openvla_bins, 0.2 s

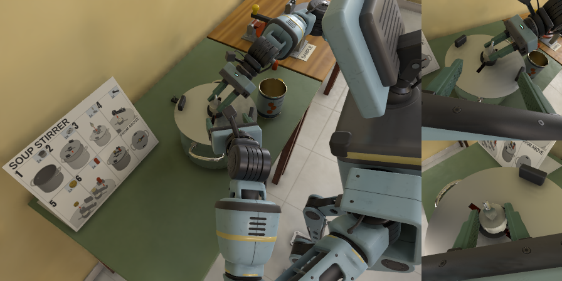R 17 -116 956, -67 71 20, -57 -67 48, 39. L 42 -51 789, -16 -47 87, 98 -14 11, 86. Base. Camera 906, 0 -59 -80

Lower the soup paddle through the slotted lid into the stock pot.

129 129 129 128 128 128 68 128 128 128 128 128 128 198 128 128 128
